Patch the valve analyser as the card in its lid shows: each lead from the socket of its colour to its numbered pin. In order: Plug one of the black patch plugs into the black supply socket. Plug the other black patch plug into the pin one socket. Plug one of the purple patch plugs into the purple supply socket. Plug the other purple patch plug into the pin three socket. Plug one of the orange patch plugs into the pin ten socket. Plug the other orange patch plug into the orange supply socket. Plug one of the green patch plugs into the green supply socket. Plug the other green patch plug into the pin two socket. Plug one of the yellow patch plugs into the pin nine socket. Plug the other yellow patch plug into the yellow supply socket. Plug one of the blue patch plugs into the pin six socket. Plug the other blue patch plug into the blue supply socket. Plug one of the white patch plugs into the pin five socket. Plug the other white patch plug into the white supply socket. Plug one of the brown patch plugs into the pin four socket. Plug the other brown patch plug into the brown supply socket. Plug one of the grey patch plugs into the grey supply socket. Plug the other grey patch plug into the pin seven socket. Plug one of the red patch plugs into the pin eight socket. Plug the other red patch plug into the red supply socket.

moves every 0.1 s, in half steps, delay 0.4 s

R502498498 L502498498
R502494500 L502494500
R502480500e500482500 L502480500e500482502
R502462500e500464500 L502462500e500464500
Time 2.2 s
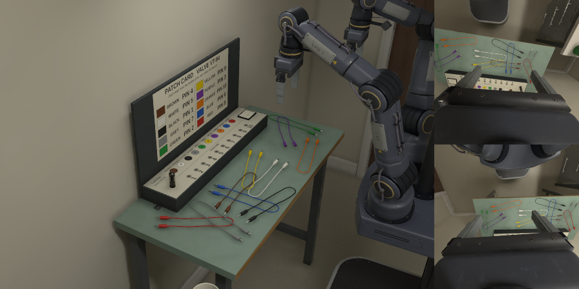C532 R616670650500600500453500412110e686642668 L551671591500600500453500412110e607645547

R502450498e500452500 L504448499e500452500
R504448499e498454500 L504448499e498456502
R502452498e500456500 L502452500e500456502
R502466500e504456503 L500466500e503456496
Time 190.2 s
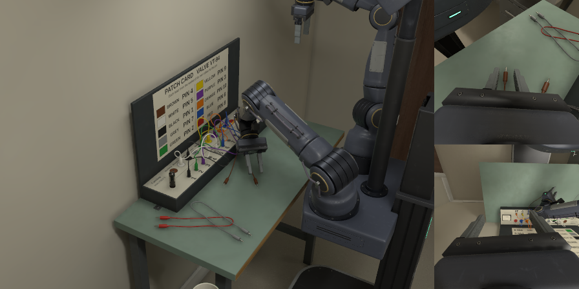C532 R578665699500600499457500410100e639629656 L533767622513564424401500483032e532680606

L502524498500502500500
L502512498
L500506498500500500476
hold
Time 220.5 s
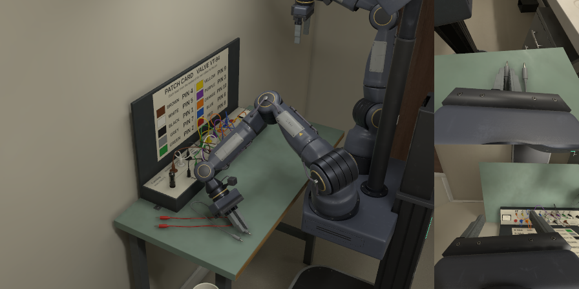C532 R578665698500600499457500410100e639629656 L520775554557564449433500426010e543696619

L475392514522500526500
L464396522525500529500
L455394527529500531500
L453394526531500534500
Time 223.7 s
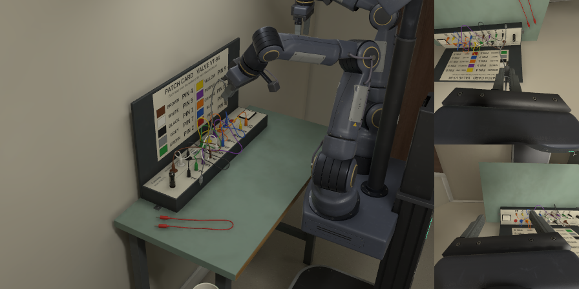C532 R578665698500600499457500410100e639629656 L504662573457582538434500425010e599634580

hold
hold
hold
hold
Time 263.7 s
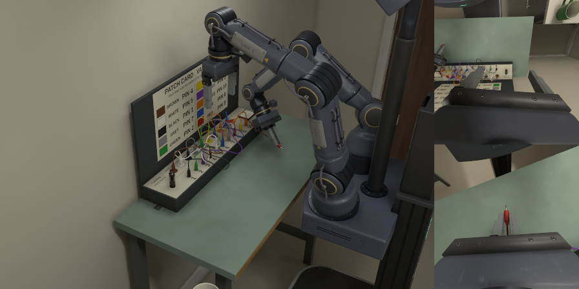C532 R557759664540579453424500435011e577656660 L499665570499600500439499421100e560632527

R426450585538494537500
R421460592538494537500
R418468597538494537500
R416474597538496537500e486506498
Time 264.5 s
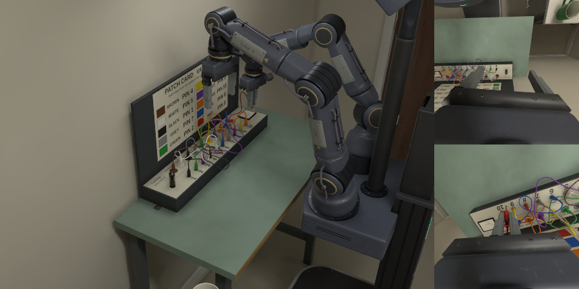C532 R530731695496600504430500429011e592641652 L499665570499600500439499421100e560632528

R494594513531496534500
R502586502522498524500
R505566497512498512500
R505548497
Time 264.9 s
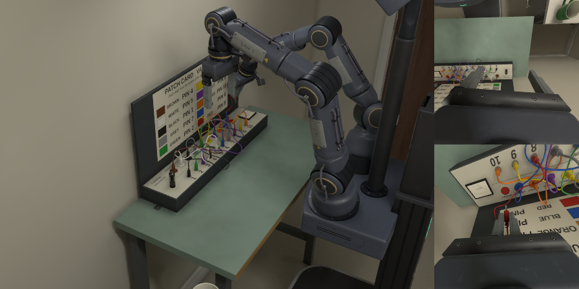C532 R515733711468590529432500426011e589643652 L499665570499600500439499421100e560632528

R504526499500500502500
hold
hold
hold
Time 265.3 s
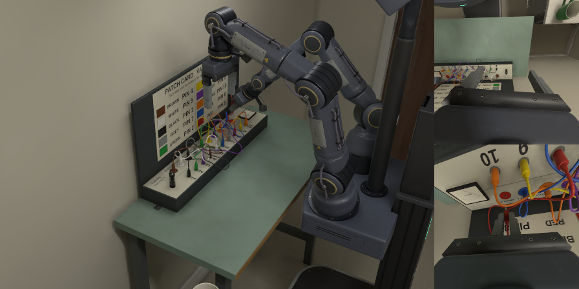C532 R514749713452577542434500425011e583647653 L499665570499600500439499421100e560631527

R500508500502500500500
R500516500
R502522500
R504524501
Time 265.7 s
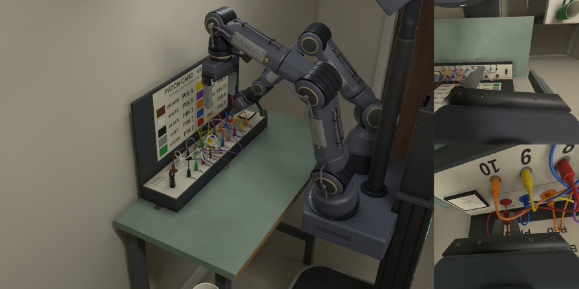C532 R514753713452577542434500425011e582649654 L499665570499600500439499421100e560631527

R504526499
R504530499500500500500
R504532499
R505536497
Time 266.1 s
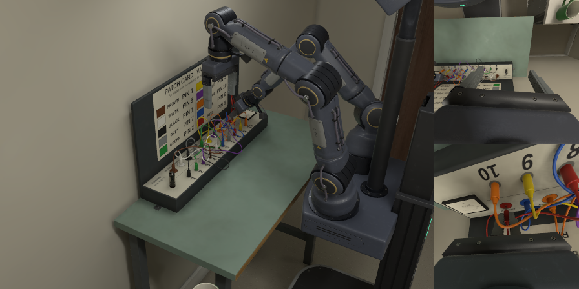C532 R514756713451576543434500425011e580650654 L499665570499600500439499421100e560631528

R505536497
R505530497
R504510499
R504498499
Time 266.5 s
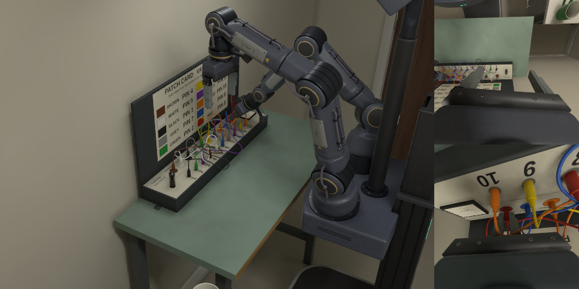C532 R514758713449574545434500425011e578652655 L500665570499600500439499421100e560631528

R502494498
hold
hold
hold
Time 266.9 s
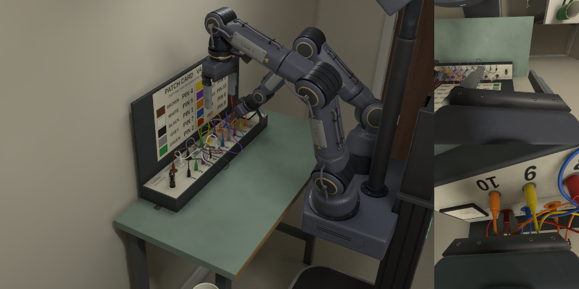C532 R514760713450574545434500425011e577653655 L499665570499600500439499421100e560632528

R502494498500500500513
hold
hold
hold
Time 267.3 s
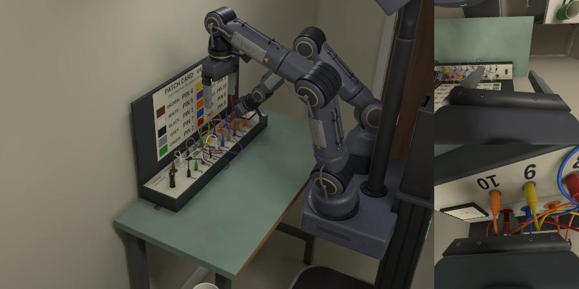C532 R514760713451576543434500425011e578653655 L499665570499600500439499421100e560632528

hold
hold
hold
hold
R504500499
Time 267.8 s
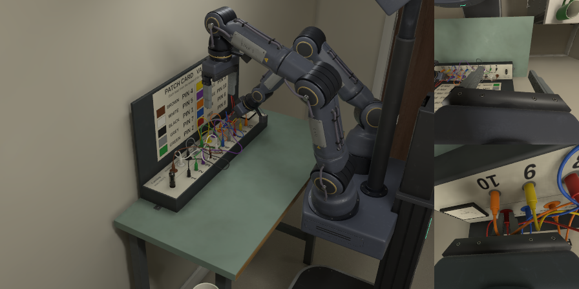C532 R514760713452576543434500425011e578653655 L499665570499600500439499421100e560631527

R509488493
R519470485
R531448475
R540434466498498500500
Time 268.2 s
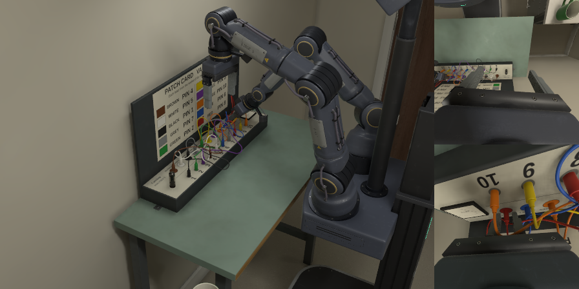C532 R514759713451576543434500425024e578652655 L499665570499600500439499421100e560631527

R540418466496498497500
R535410472495496493500
R533400475492494488500
R537396474489494484540
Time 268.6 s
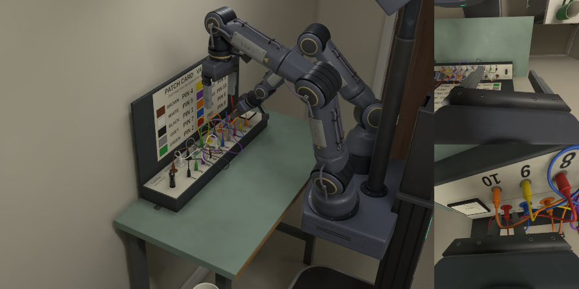C532 R517754710451576543434500425024e582648652 L499665570499600500439499421100e560631527

R556408461487492483540
R574428446487492483540
R590444437487492481540
R593450433487492481540
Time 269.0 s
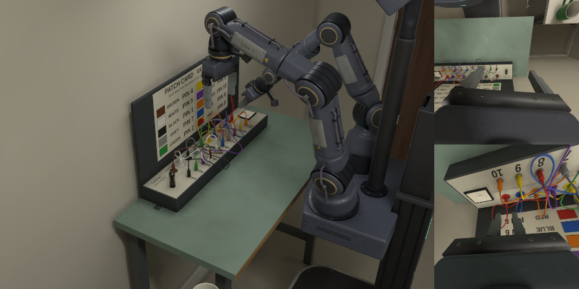C532 R524736704453579539436500423024e597636645 L499665570499600500439499421100e560631528

R596452429487492481540
R596454429487492481540e633498540
R588458436489492482528e636520593
R581462443489494484500e625550644
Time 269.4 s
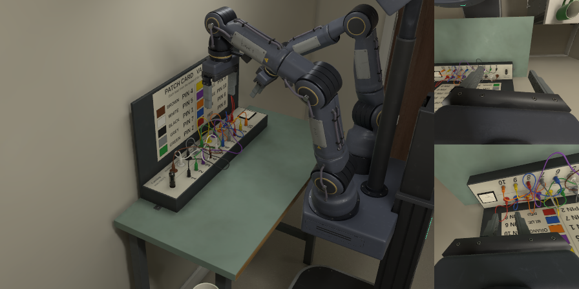C532 R538720694461587529440500420043e617628641 L499665570499600500439499421100e560631528

R566468457492496486500e590560638
R550474468494496489500e551548590
R532482477
R516488489499500496500
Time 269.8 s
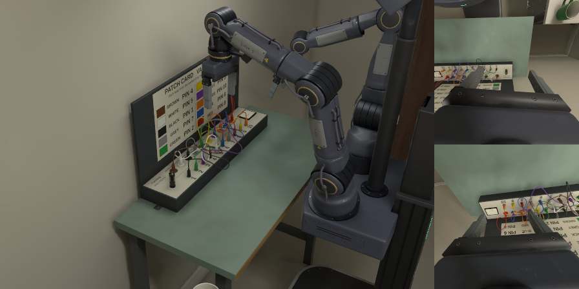C532 R556711680471594519446500416100e644628649 L499665570499600500439499421100e560631528

hold
R502498498
hold
L502498498
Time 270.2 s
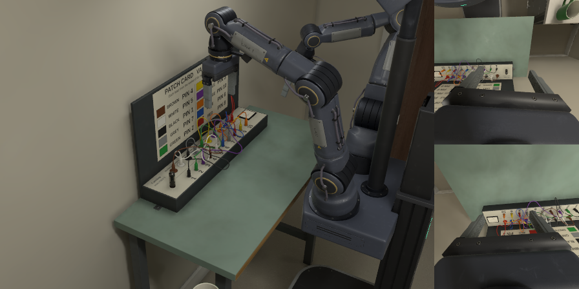C532 R567706673477596514448500414100e657638670 L499665571499600500439499421100e560632528

hold
hold
hold
hold
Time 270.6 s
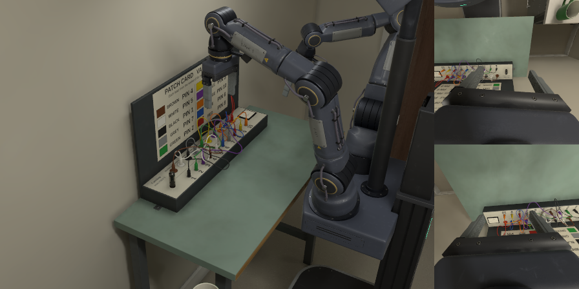C532 R567706672478597514448500415100e657638670 L499665570499600500439499421100e560632528

hold
hold
hold
hold
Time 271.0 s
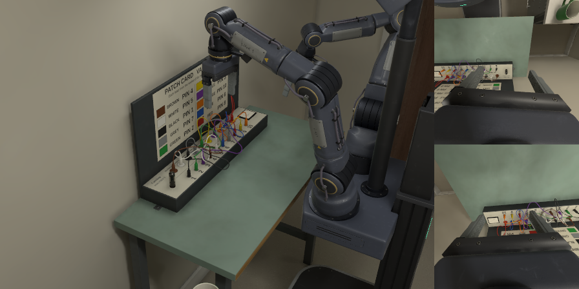C532 R567706672478597514448500415100e657638670 L499665570499600500439499421100e560632528

hold
hold
hold
hold
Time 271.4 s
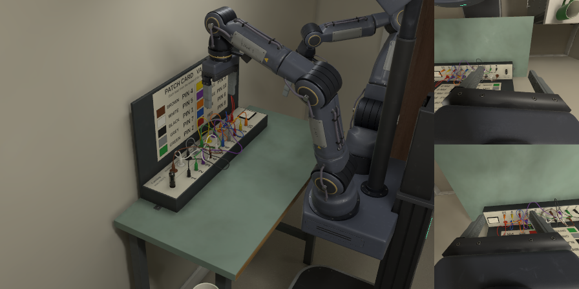C532 R567706672478597514448500415100e657638670 L499665570499600500439499421100e560632528

done
